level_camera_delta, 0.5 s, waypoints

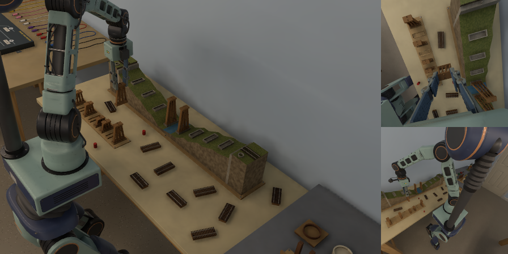R -230 919 1471, 0 100 0, 76 0 65, 34. Base. Camera 1112, 4 61 79, 100 -6 0

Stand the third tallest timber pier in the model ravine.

R627495519500500499466 B500500500
